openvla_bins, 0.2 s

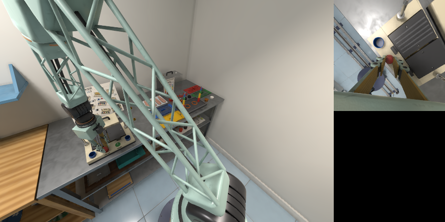R -417 240 736, 0 77 64, 18 -63 75, 28. Base. Camera 743, 0 -76 -64

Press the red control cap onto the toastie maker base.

128 134 133 128 128 128 27 128 128 128
